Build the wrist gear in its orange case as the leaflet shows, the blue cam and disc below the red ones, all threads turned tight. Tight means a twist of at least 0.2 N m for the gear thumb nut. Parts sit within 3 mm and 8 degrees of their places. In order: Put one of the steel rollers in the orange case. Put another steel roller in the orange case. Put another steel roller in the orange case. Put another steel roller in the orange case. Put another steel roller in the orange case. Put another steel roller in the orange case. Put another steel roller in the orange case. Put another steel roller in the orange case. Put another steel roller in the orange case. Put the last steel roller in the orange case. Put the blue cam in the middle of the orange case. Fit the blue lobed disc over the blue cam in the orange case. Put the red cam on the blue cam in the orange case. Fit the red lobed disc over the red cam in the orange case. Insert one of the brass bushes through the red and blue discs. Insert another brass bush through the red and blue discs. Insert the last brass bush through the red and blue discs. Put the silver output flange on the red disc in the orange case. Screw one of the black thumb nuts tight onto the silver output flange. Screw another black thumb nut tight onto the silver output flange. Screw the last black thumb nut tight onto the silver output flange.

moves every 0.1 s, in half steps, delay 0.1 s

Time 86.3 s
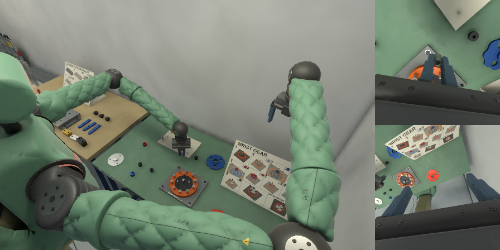C542 R586640398500600500569500427110e542609280 L484763470500600500600500501015e382659532

L529502404e573524458
L523522417e566532457
L512534451
L504532485
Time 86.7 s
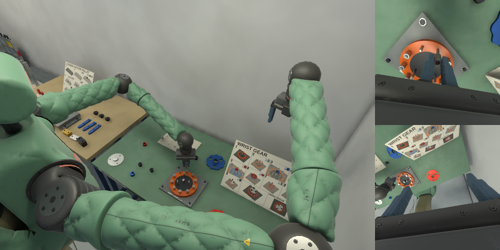C542 R586640398500600500569500427110e542609280 L491765451499600500600501501015e396663524

L497518500
L494506501
hold
hold
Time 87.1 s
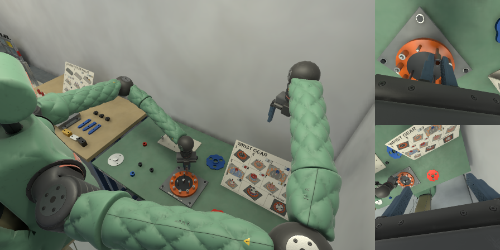C542 R585640398500600500569500427110e542609280 L491769451500600500600500501015e398666522

L497502500
L497510500
L497524500
L497532500
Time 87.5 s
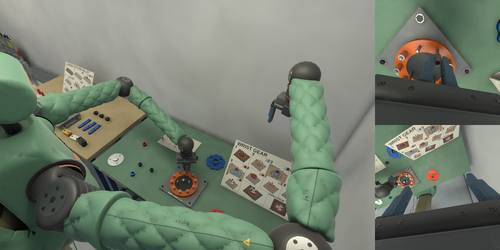C542 R586640398500600500569500427110e542609280 L491771450500600500600500501015e398667522

L497534500
L496530499500500497511
L497518500
L497506500
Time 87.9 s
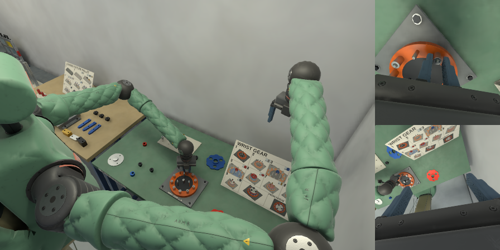C542 R586640398500600500569500427110e542609280 L491778450500600500600500501026e398671520

hold
hold
hold
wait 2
L497480500
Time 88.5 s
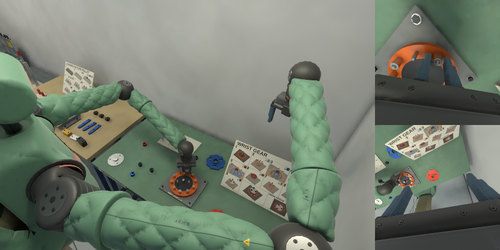C542 R586640398500600500569500427110e542609280 L491779451500600500600500501026e398672520

L496460502
L491434511
L481424528
L465438556
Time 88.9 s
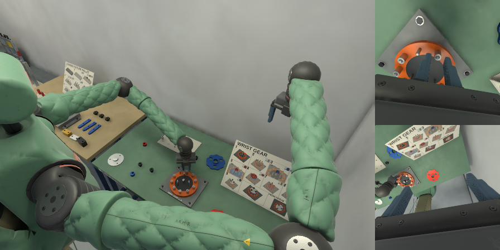C542 R586640398500600500569500427110e542609280 L490769452501600500600499501026e397668522

L451466581
L444488593e435478536
L444496599
L447500595
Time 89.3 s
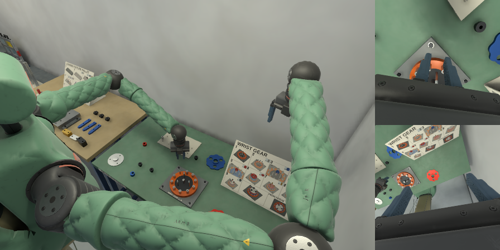C542 R585640398500600500569500427110e542609280 L481763469501600500600499501026e383660531

L445504594
L447502593
L444500596
L444500593
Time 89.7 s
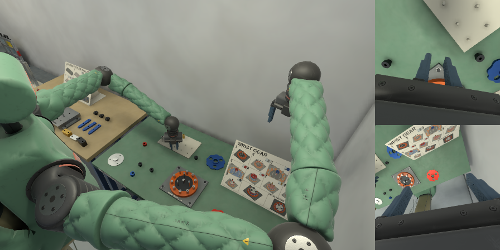C542 R586640398500600500569500427110e542609280 L470764489501600500600499501026e366657537

L442500595e442490513
L444500596e446488511
L448500594e450488509
L446502597
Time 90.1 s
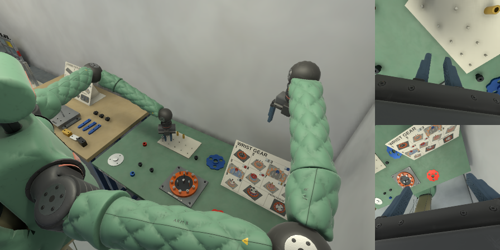C542 R585640398500600500569500427110e542609280 L459765509501600500600499501026e350654541

L445506594
L449516587
L454528576
L470532545
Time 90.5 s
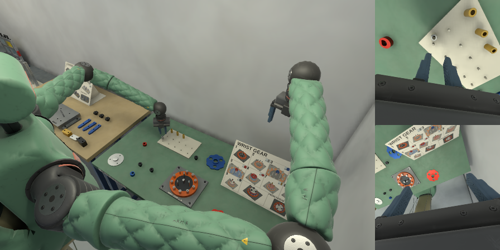C542 R585640398500600500569500427110e542609280 L448767528501600500600499501026e337652543

L488530519
L499518502
hold
hold
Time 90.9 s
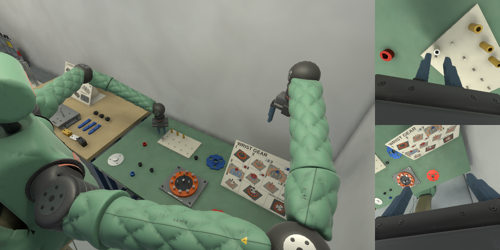C542 R586640398500600500569500427110e542609280 L446773532501600500600499501026e335655542

hold
L494532501
L493564502e539536492
L494560501e539534492
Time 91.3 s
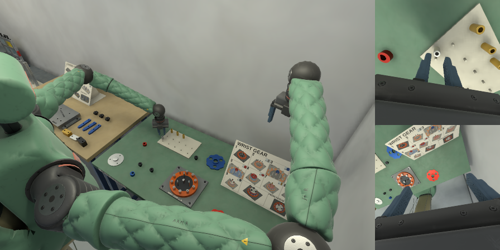C542 R585640398500600500569500427110e542609280 L445777532500600500600500501026e335656542

L499530502500500500500
L498512499
hold
hold
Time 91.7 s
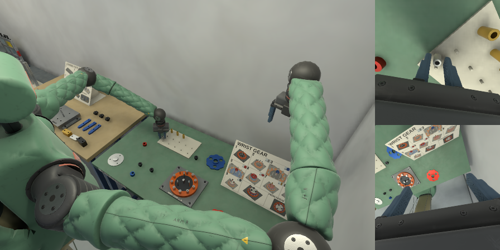C542 R586640398500600500569500427110e542609280 L446784532500600500600500501026e339660541

L496496499500500500474
hold
hold
hold
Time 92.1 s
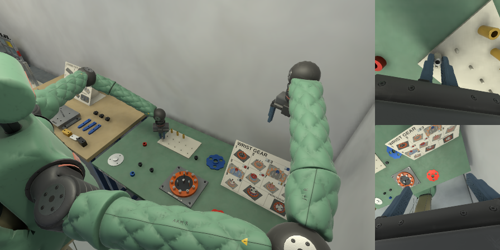C542 R585640398500600500569500427110e542609280 L446784532500600500600500501015e339660541

hold
hold
L497480500
L498458496
L508438476
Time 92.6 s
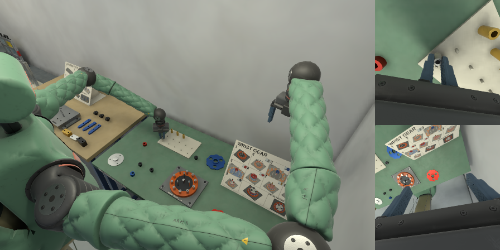C542 R586640398500600500569500427110e542609280 L446783532500600500600500501015e338660541

L517432448
L531444420
L539464404
L544478393e575508492
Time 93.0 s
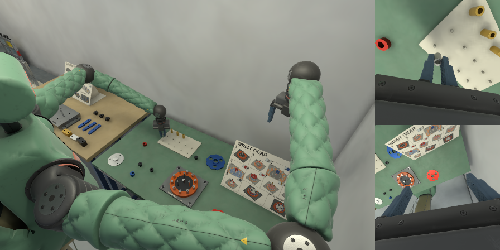C542 R585640398500600500569500427110e542609280 L449771523500600500600500501015e339655542

L543482394e579506490
L542482393
L538484395
L541482390
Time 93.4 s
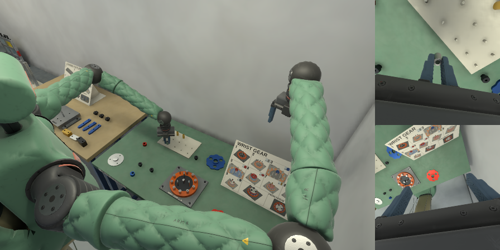C542 R586640398500600500569500427110e542609280 L459767501500600500600500501015e352655541

L542482393
L541480390e591512474
L542482393e594512469
L543482392e594512466
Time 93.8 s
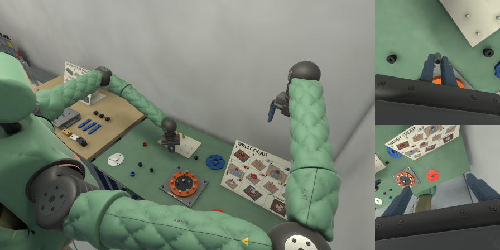C542 R585640398500600500569500427110e542609280 L468764478500600500600500501015e368658537

L540488395
L536504404
L531522418
L516534449
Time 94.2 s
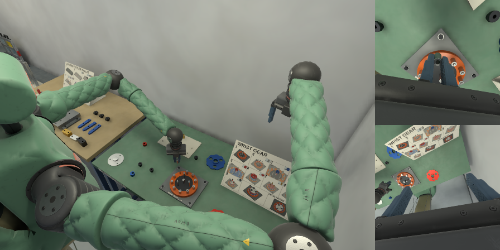C542 R586640398500600500569500427110e542609280 L477762457500600500600500501015e385661530

L504532485
L496522499
hold
hold
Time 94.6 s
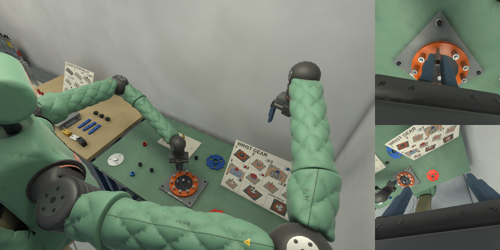C542 R586640398500600500569500427110e542609281 L480769450500600500600500501015e390666526

hold
L500502497
L500510497
L498524499501500498500
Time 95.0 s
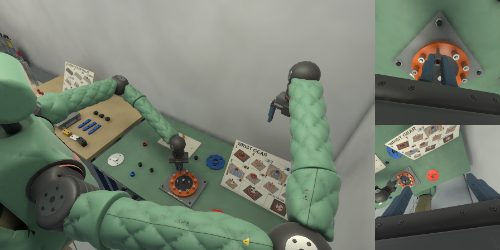C542 R586640398500600500569500427110e542609280 L480769450500600500600500501015e391667526

L497532500
L497536500
L497532500500500500511
L497518500
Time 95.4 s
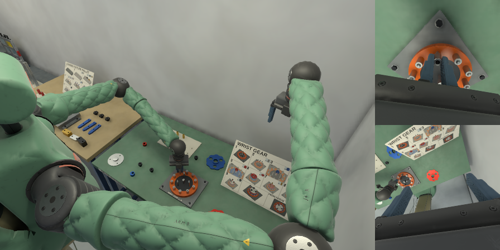C542 R586640398500600500569500427110e542609280 L480776450500600500600500501015e391670525

L497506500
hold
hold
hold
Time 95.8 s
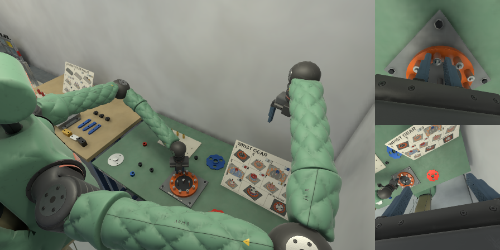C542 R586640398500600500569500427110e542609280 L480779450500600500600500501026e391672524

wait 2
L497480500
L496458499500502500500
L483434499500510500500
L463426502500520500500
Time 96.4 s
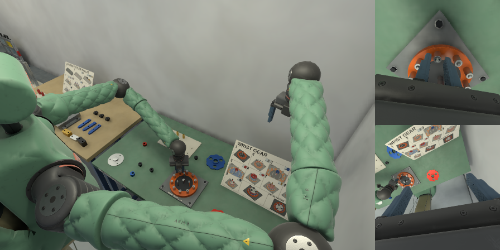C542 R586640398500600500569500427110e542609280 L480775450500600500600500500026e391670525

L435446506500528500500e466458527
L410476506500534500518e456468527
L395496508500538500500
L397504509500538500500
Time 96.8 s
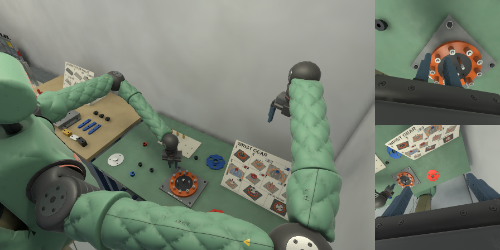C542 R585640398500600500569500427110e542609280 L468764451500600501598500482026e383661531

L397508506499538502500
L397508506499538502500
L397508506499538502500
L397508506500538500500
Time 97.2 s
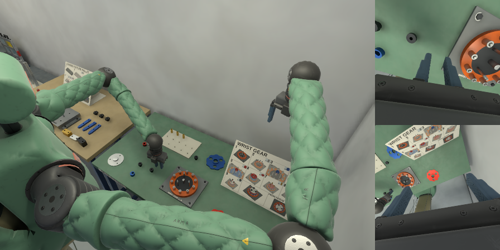C542 R585640398500600500569500427110e542609280 L447766452501600500589499455026e369658536

L395506508502538501500e444480517
L395506508502538501500e446478514
L397508509499538502500e436488511
L398512508499538502500e410516509
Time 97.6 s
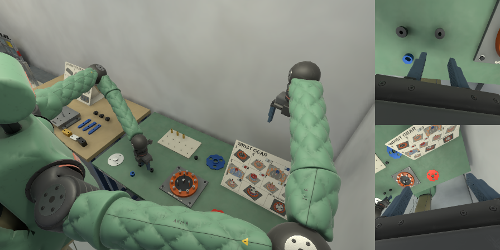C542 R585640398500600500569500427110e542609280 L426768454501600501574500432044e355655540

L401522507500536500500e392542503
L410532506500532500500e400548496
L444538505500520500500
L477534500
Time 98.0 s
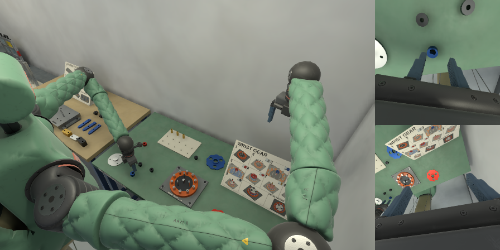C542 R585640398500600500569500427110e542609280 L406772455500600500554500416044e333661541

L496520499
L500506500
hold
hold
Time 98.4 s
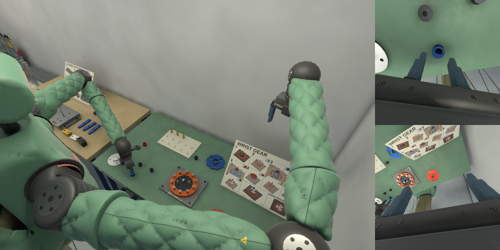C542 R586640398500600500569500427110e542609281 L403777456500600500551500414044e331664541

hold
hold
hold
L497500500
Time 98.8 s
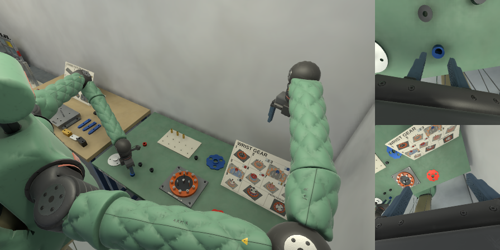C542 R585640398500600500569500427110e542609280 L403777456500600500551500414044e331664541

hold
hold
hold
L496498499
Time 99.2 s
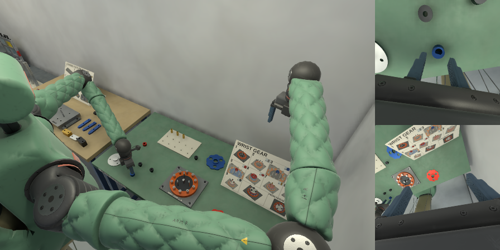C542 R586640398500600500569500427110e542609281 L403777456500600500551500414044e331664541

L496516499
L497550498
L498562496
L498544499
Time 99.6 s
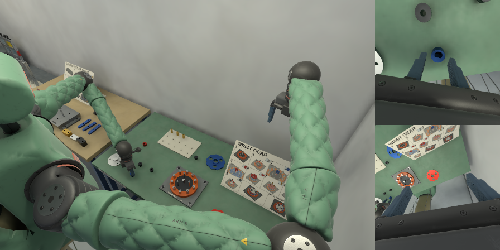C542 R585640398500600500569500427110e542609280 L403784455500600500551500414044e332667540

L498520499
L497506500
hold
L497498500500500500460
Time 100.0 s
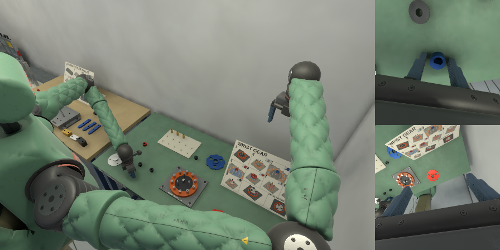C542 R586640398500600500569500427110e542609280 L403789456500600500551500414044e333671539

L498498499500500500460
L498498499500500500460
L497498500500500500471
hold
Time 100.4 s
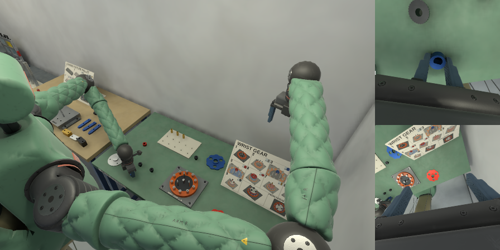C542 R586640398500600500569500427110e542609280 L403788455500600500551500414029e333671539

hold
hold
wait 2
L496480499
L501460498500496500500
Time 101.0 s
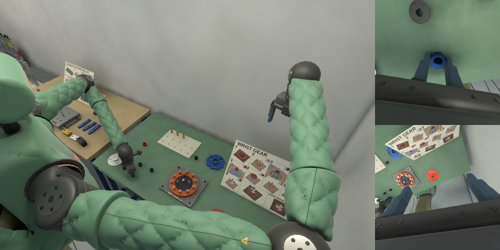C542 R586640398500600500569500427110e542609280 L403788455500600500551500414029e333671539

L523440493500478500500
L548432487500458500500e530488503
L577444479500440500500e559508495
L594464473500430500500e575528487
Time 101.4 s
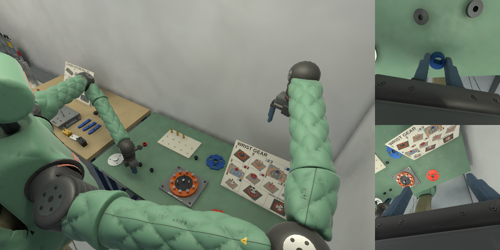C542 R585640398500600500569500427110e542609280 L410776454500600500568500426029e335668540

L606474470500426500500e583540481
L605478472501426498500e581542477
L605480472501424498500e581544474
L600482471501426498500e576542473
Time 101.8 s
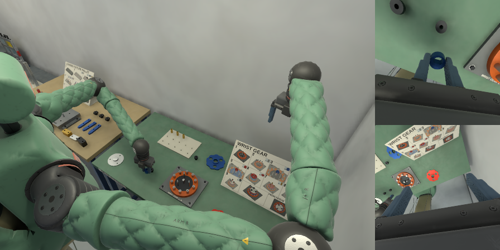C542 R586640398500600500569500427110e542609281 L433771448499600500596501472029e351675536

L603478471500426497500e581540467
L603478471500426497500
L603480471501428498500
L603480471501428498500
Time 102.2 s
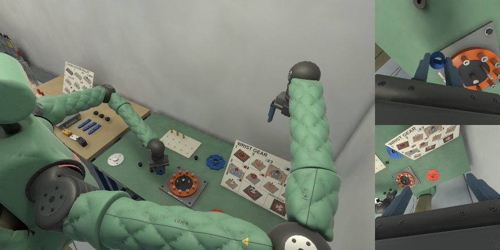C542 R585640398500600500569500427110e542609280 L455767442500600500597500525029e366683530

L606480470501424498500
L603484471501424498500
L596498473501428498500
L581514477500436497500
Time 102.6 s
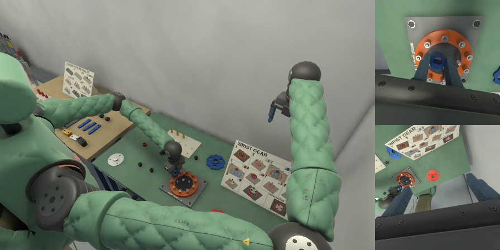C542 R586640398500600500569500427110e542609281 L478764436499600500570500572029e383691520

L548528487500460497500
L512530497501486498500
L496520502501498498500
hold
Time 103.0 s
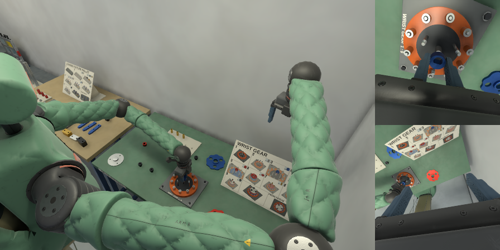C542 R586640398500600500569500427110e542609281 L486770433500600500550500586029e389698513

L497498500
hold
hold
L497498500
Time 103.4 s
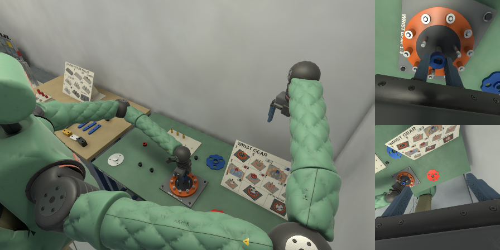C542 R585640398500600500569500427110e542609281 L486770433500600500550500586029e389699512

L497500500
L497504500500498500500
L497508500
L497510500
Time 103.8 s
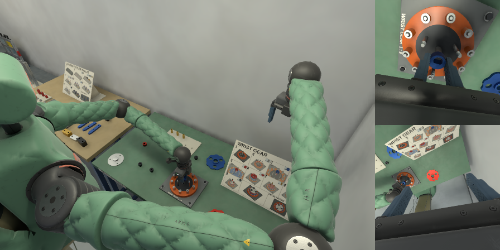C542 R586640398500600500569500427110e542609281 L487771433500600500550500587029e389699512

L497510500
L497508500
L496510499
L496510499
